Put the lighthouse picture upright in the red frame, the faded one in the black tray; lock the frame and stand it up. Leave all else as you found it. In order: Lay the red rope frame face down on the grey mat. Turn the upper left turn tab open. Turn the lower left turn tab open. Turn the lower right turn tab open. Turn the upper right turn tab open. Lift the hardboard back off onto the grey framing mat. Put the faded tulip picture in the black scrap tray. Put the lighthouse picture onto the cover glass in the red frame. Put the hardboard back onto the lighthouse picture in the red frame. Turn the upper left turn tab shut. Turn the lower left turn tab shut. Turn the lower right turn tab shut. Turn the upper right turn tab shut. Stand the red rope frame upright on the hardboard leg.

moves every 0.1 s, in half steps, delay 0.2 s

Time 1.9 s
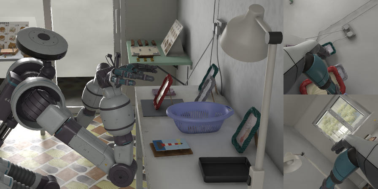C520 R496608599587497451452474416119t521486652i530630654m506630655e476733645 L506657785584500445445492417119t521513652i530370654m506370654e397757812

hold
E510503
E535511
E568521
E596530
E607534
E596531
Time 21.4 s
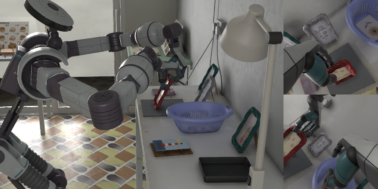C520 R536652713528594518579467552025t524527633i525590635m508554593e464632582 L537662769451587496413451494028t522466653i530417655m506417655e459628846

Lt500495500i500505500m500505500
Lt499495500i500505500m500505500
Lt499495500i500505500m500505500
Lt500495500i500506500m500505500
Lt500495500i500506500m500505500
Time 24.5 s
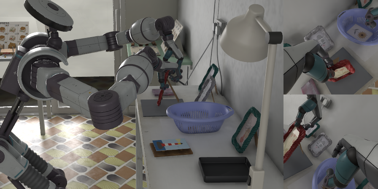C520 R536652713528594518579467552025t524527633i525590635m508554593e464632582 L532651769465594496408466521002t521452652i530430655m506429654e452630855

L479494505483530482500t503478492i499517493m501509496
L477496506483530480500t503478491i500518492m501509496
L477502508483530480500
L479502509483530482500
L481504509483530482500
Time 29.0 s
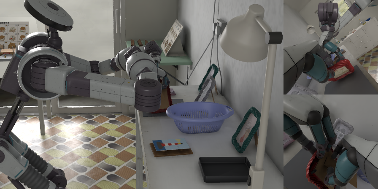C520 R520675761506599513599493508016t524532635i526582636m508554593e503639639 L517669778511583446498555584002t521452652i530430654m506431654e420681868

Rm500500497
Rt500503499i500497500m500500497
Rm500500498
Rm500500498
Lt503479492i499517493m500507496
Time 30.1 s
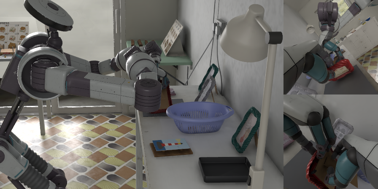C520 R520675761506599512599493508016t524532633i526582635m508554588e503639639 L517670777511584446498554584005t521455653i530429654m506430654e420681868

Lt500506500i500493501m500492501
Lt500511500i500488501m500488501
Lt500513500i500486500m500482501
Lt500512500i500489499m500480501
Lt500509500i500493500m500490500
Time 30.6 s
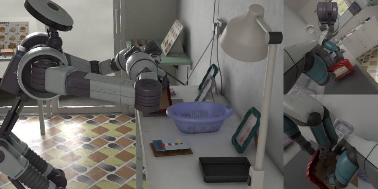C520 R520675761506599513599493508015t524532634i526582636m508554588e503639639 L517670777511584447499554584027t521465653i530417655m506418654e420680868

L500500500m500498500
Lt500503501
hold
hold
L495464523
R500502502 L491428548500498500500
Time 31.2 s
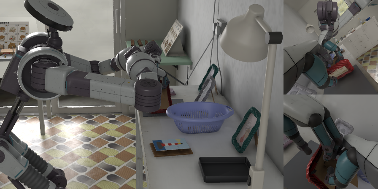C520 R520675761506599512599493508015t524532634i526582636m508554588e503639639 L517670777511584447498554584045t521474653i530410655m506409654e420680868

R504512516497500507500 L494420568500488502500
R507526531492500511500 L498442569503478506500e470458539
R506536538493500509500 L508468568505470507500e456462543
R501540536497500505500 L513486561505464507500
R498544529e505520530 L514496554505462507500
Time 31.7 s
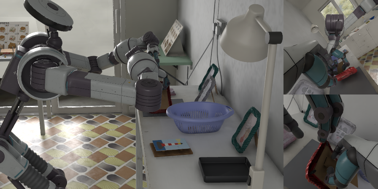C520 R521679765501600509600499508015t524532634i526582636m508554588e505641645 L516655791514585449488552584045t521474654i530410655m506409654e414671876

R497546523e503518522 L512494551505462505500
R497546519 L512496551505464505500
R498546516 L514498552505464505500
R498544512 L516496552507462505500
R499540508 L514496552507462507500
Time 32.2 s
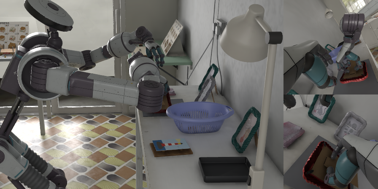C520 R521691772500600508600500508015t524532634i526582636m508554588e505647651 L520654805523589460458547578045t521474654i530410655m506409654e403665883

R499528504 L514494551505462507500
R498520500 L514494552505462505500
Rt501504498i500495498 L514496554507462505500e470466519
R500504500 L514496552507464505500
R500502500t501505498i500494498m500500499e500496500 L516496552507464507500
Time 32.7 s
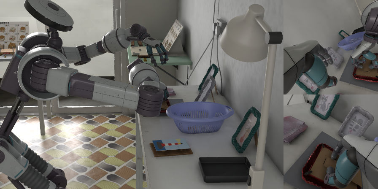C520 R521699773500600508600500508015t524532634i526582635m508554588e505651652 L524653820529592473431539561045t521474654i530410655m506409654e395657888

Re500496500 L515496548505464507500
Rt501506497i501493497m500500498 L511496531505476503500
L504500512
Rt502508497i502492497m500500498
hold
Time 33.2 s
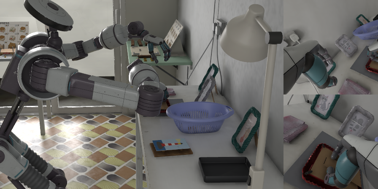C520 R521699773500600509600500508015t524532634i526582635m509554587e505650652 L528652831529594485416533542045t521474654i530410655m506409654e393652890

Ri501491497m500500498
Rt501509496i501490496
hold
R500504500t502510496i502489496m500500499
R500506500
Rt502512496i502488495m500500499
hold
Rt502513495i502487494m500501498
hold
Lt504498500i500496500m499500501
Rt502514495i502486494m500500499 Lt532485499i501477500m499487504
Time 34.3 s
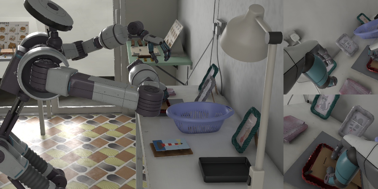C520 R521699773500600509600500508015t524533634i526581635m509555582e505650652 L528652831530594485416533542045t521474654i530410655m506409654e393652890

Lt558459485i503449492m499454503
Lt560436464i506429473m500432491
Rt503516494i503484494m500500499 Lt529425448i506446472m501423470
Lt489435452i504472480m501455476
Lt483463472i502490491m501482487
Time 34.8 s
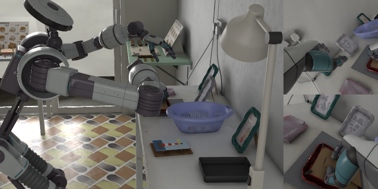C520 R521699773500600508600500508015t524533634i526581635m509555581e505650652 L528652831530594485416533542054t592410620i536337633m505336647e393652890

Lt491487489i499496496m500494494
Rt502517493i502484492m500500499 Lt499505504i493520517m499518512
Lt494523514i488561533m499575521
Lt482541516i490597527m501617488
Lt467552505i497587509m503599445
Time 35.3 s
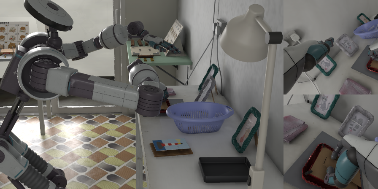C520 R521699773500600508600500508015t524533634i526581635m509555579e505650652 L527652831530594485416533542013t574383601i529352645m505347650e393652890

Lt465545494i501550497m505548443
Lt475530491i501518496
Lt486515496i500505499m500501492
Lt493503495i501507498
Rt501509497i501491497 L501504494t498502498i501506498
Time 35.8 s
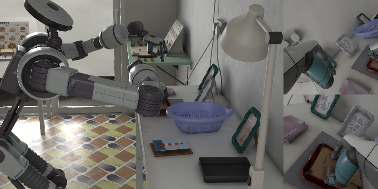C520 R521699773500600508600500508015t524533634i526581635m509555579e505650652 L527652831530594485416533543000t533443602i525437654m508446594e393652890

Rt500501500i500499500 L499512482498498498500t499501498i500502499
Rt500499500i500501500 L500520472i500501500
L499522468500498498500
Rt500498500i500502500 L499522468500498498500
Rt500498500 L499520468500498498500i500501500
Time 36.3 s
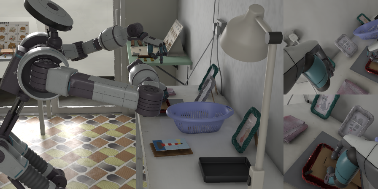C520 R521699773500600508600500508016t524532633i526582635m509555579e505650652 L527655826531594485416534541000t530445600i526440654m508445593e393654890

R500500500t500494500i499505500 L497520468498498498500
R500494500t500491502i498511501m500499506 L497520468497498496500i500501500
R500480500t500490502i498513500m500500507 L497520470
R500458500t500496500i499507500m500500507e505476503 L497520468500498498500
R499444482500496498500t500501499i500501500m500500507e501464482 L497518468500498498500
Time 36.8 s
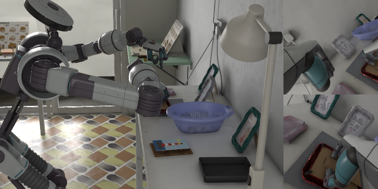C520 R521697773500600509600500508030t524523635i524592635m509555584e505650652 L527660818533593484416537539000t530446600i526441653m508445593e393657889

R498442448499490494500i500498500m500499506e491466441 L497520468500498498500
R498446417500484490500i500498500e479466402 L497520466500498498500
R495450404500482488500m500500502e469470387 L499520464500498498500
R497450401500482488500e460468383 L499518464499498496500
R498450405500482488500e452470384 L499518468497496496500
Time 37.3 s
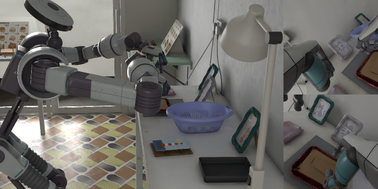C520 R520683759506599509598493517028t524524634i524593635m509554592e502641635 L526666809535592485416538538000t530446600i526441653m508445593e394661888

R496450408498480488500e444472385 L497522470
R496448408498480488500e436472384 L497520470500498498500
R496448406500482490500e426474384 L497518468500498498500
R495452404500482490500e416476383 L497522466500498498500
R497448403500482488500 L497518468500498498500
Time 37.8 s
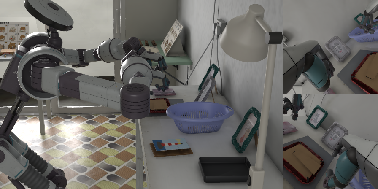C520 R519670735516598510592482534029t524524634i524592635m509554592e487634605 L526671801537591484416540535000t530446600i526441653m508445593e396665886

R498450405498482488500 L497522468500498498500
R498460423501486492500 L498516474
R500478458501492496500 L500510486500498498500
hold
hold
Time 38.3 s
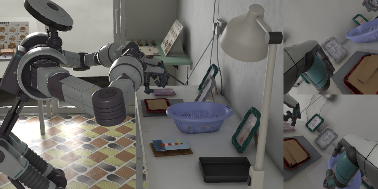C520 R518659714523596513585473546029t524524634i524592635m509554592e465630582 L525674794539591485416542534000t530446600i526441653m508445593e398670883

hold
hold
hold
L498498498
hold
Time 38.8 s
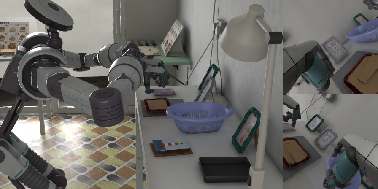C520 R519659715523597513585474546029t524524634i524592635m509554592e465630583 L525675794540591484416542533000t530446600i526441653m508445593e398670883

R500502500 L500500500
hold
hold
L472524490
L446550480e455512511
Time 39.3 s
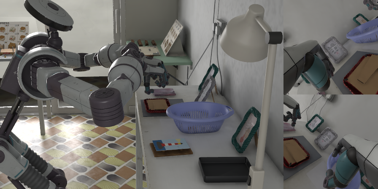C520 R519660715523597513585474546029t524524634i524592635m509554592e465630582 L525674794540591485416542533000t530446600i526441653m508445593e398670883

L431564474
L431560474
L431560474
L438558477
R500500500 L461548486
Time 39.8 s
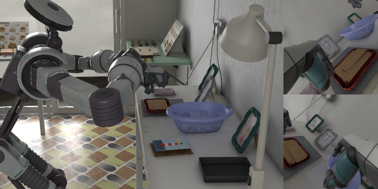C520 R519659715523597513585474546029t524524634i524592635m509554592e465630582 L511687789540590484416543533000t530446600i526441653m508445593e388674885

L485534494
L498522500
L502516502
L505510505
L506510511
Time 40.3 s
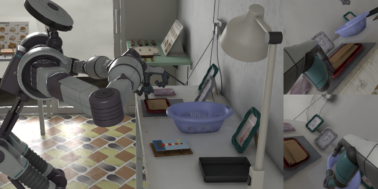C520 R519659715523597513585474546029t524524634i524592635m509554592e465630582 L504696786540590484416543533000t530446600i526441653m508445593e380678885

L505508517
L501508520
L495508517
L490508514
hold
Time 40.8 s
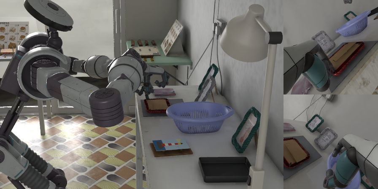C520 R519660715523597513585474546029t524524634i524592635m509554592e465630582 L504696790540590484416543533000t530446600i525438654m508445593e378676886

L499504504
L500492500i501504499
L501480494i501505499
L504482461
L507492426i499500500e564540470
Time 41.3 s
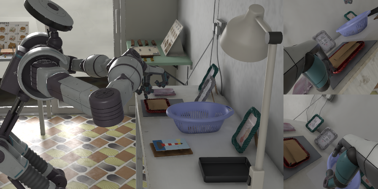C520 R519660715523597513585474546029t524524634i524592635m509554592e465630582 L503695790540590484416543533000t530446600i526441654m508445593e377675887

L510498403i499498501
L511496399i500501500
L509500400i500501500
L510498403
L510498403e581546433
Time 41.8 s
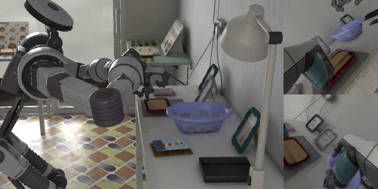C520 R519660715523597512585474546029t524524634i524592635m509554592e465630582 L505694768539591484416542533000t530446600i526440654m508445593e396688875

L508500408e575538436
L505510441
L501518478
L498520500
L499518504
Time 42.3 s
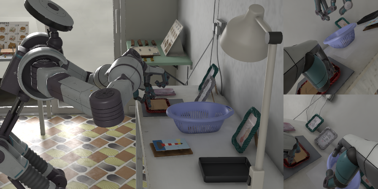C520 R519660714523597513585474546029t524524634i524592635m509554592e465630582 L507695750539591485416542533000t530446600i526440654m508445593e411697863

hold
hold
hold
hold
hold
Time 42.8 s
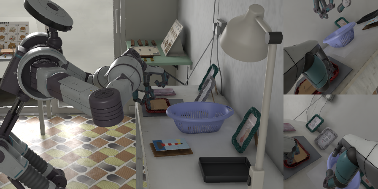C520 R518659715523596513585474546029t524524634i524592635m509554592e465630582 L507696750540590484416543533000t530446600i526440654m508445593e409698862

L505508495
L510506488
L508506485
L503506481
L495506483
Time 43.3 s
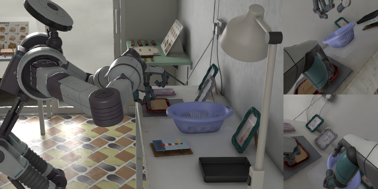C520 R518659715523597513585474546029t524524634i524592635m509554592e465630582 L508696749540590484416543533000t530446600i526441654m508445593e411699861

L492506485
L493506491
L497504496
L500492498
L506476501
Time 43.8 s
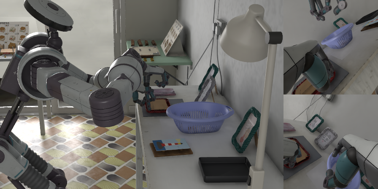C520 R518659715523597513585474546029t524524634i524592635m509554592e465630582 L507696746540590484416543533000t530446600i526440654m508445593e412700859

L531464507
L559462517e537464502
L578474520e537466502
L583490524
L580514522
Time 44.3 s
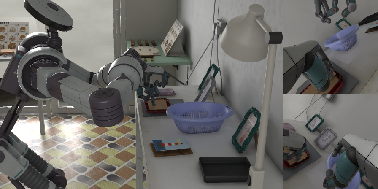C520 R519659715523596513585474546029t524524634i524592635m509554592e465630582 L515690748540591485416542533000t530446600i526440654m508445593e417696859

L574526521
L547532513
L517528506
L500522500
L498518498
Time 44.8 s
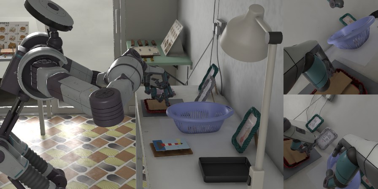C520 R519660715523597513585474546029t524524634i524592635m509554592e465630582 L532695753539591484416542534000t530446600i526440654m508445593e422694857

L497510492
L494506487
L497506482
L501506482e511500492
L508506485
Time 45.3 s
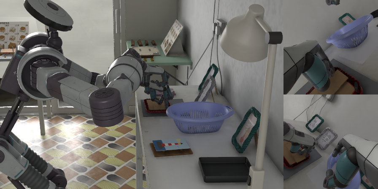C520 R518659715523597513585474546029t524524634i524592635m509554592e465630582 L531696751540590484416543533000t530446600i526440654m508445593e422696855

L512506488
L509506493
L506502497i500499500
L502490500
L501480508
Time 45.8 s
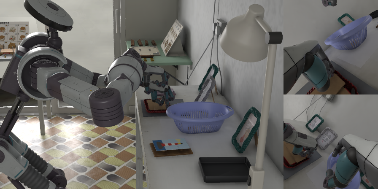C520 R518659715523597513585474546029t524524634i524592635m509554592e465630582 L532696748540590484416543533000t530446600i526441653m508445593e424696854

L498480539i500498501
L493490576
L488498597i500499500
L489498601e436464568
L490500597e437460564
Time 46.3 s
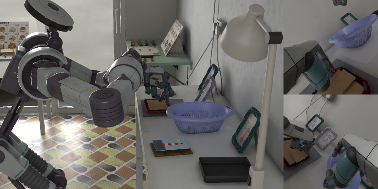C520 R519659715523596513585474546029t524524634i524592635m509554592e465630582 L531693761540591485416543533000t530446600i526440654m508445593e417692862

L492498596
L490500597
L491500590
L495510559
L499520522
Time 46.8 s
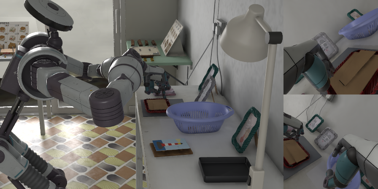C520 R519660715523596513585474546029t524524634i524592635m509554592e465630582 L529693783540591485416543533000t530446600i526441653m508445593e404684874

L500522502
L500518498
L497510505
L492504511i499498501
L495504517
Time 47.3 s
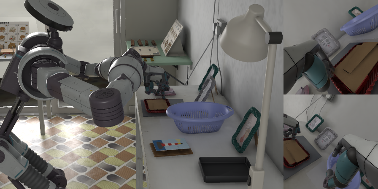C520 R519659715523597513585474546029t524524634i524592635m509554592e465630582 L528697789540590484416543533000t530446600i526441653m508445593e398682878

L499504518
L506506515i499500500
L510504513i500501500
L509504509
L505502505
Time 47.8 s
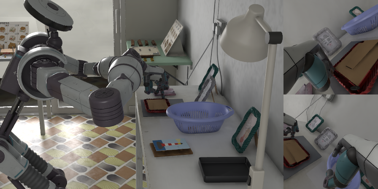C520 R518659715523596513585474546029t524524634i524592635m509554592e465630582 L528697792540590484416543533000t530446600i526439654m508445593e396681879

L502492502
L498474502i500501500e507480507
L490448503
L479428509
L473418510
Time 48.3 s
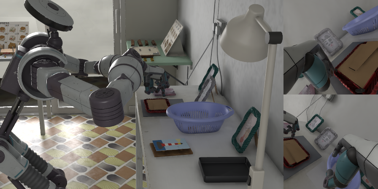C520 R519660715523597513585474546029t524524634i524592635m509554592e465630582 L528691794540591485416542533000t530446600i526440654m508445593e397677881

L474424512
L485452506
hold
hold
L500502500
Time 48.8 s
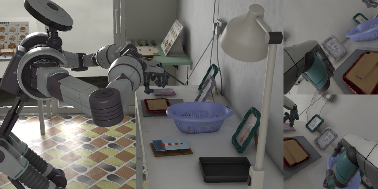C520 R518659715523597513585474546029t524524634i524592635m509554592e465630582 L523677796540590485416543533000t530446600i526440654m508445593e395670884

hold
hold
L500500502
hold
hold
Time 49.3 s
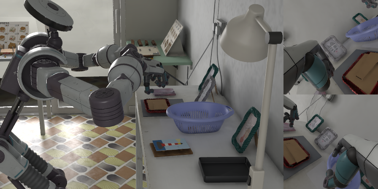C520 R518659715523597513585474546029t524524634i524592635m509554592e465630582 L523677796540591485416542533000t530446600i526440654m508445593e395670884

hold
L507532491
L513564482
L519582477e507538481
L519574481
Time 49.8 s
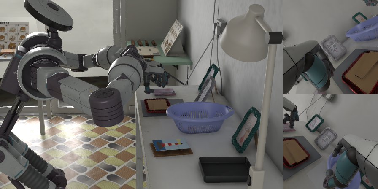C520 R518659715523597513585474546029t524524634i524592635m509554592e465630582 L525683794539591484416542533000t530446600i526440654m508445593e396674883

L512556488
L503538493
L500520500
L498516500
L501510504
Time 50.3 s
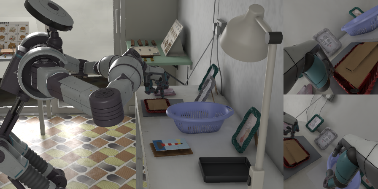C520 R519659715523597513585474546029t524524634i524592635m509554592e465630582 L527696791540591484416542533000t530446600i526440654m508445593e396680880

L503506508
L506506511
L507506509
L505506507
L505502503
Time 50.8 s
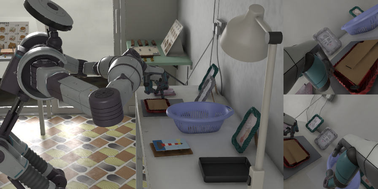C520 R518659715523596513585474546029t524524634i524592635m509554592e465630582 L528697793540590484416543533000t530446600i526440654m508445593e395680880

L502490502
L500474500
L491448505
L481428509
L476418512
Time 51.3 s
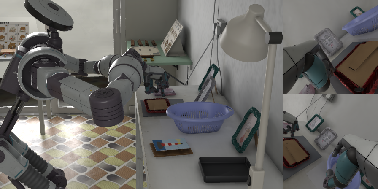C520 R519660715523597513585474546029t524524634i524592635m509554592e465630582 L528692793540591484416542533000t530446600i526440654m508445593e396677881

L477426512e495456521
L487452508
hold
hold
hold
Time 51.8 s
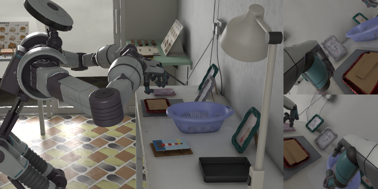C520 R518659715523597513585474546029t524524634i524592635m509554592e465630582 L523677796540591485416542533000t530446600i526440654m508445593e395670884

hold
hold
R504510540497510507500t500499500 L503490518500502502500
R510522579496520513500t500502500i500497499m500500499e604502601 L507480535501504504500
R514530607494526515500t500501500i500499500m500500501e623498629 L512476549501504504500
R514528607494526515500t500502500i500498500m500500501e610498637 L509480549501504506500
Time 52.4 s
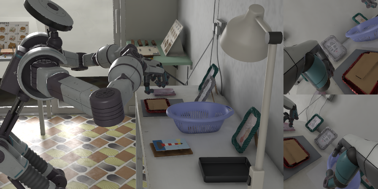C520 R519660716522597512586475544029t524524634i524592635m509554592e469630585 L523676796539591485416542534000t530446600i526440654m508445593e395669885

R512526603494526515500i500500501e598504639 L507474543503504504500
R509528598494526515500e584502643 L504474540503504504500
R511528599494526513500 L506474540501504504500
R511530599494524513500 L509476543501504504500
R508546594496520511500 L509480545501504504500
